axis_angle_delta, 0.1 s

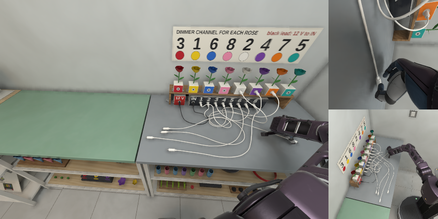R 200 -754 13, -59 -41 -70, 54 -84 3, 9, tips 14 24 90, 14 55 92, 6 36 62, -8 34 55, -18 33 50. Base. Camera 126 -37 543, 67 -29 -68, -39 -92 0

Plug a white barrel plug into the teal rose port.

position: -0.1 -0.2 -1.3; rotation: -0.70 -0.01 0.71 0.2; gripper: 0.9; thumb: 0.0 0.0 0.0; index: 0.0 0.0 0.0; middle: 0.0 0.0 0.0; ring: 0.0 0.0 0.0; little: 0.0 0.0 -0.1
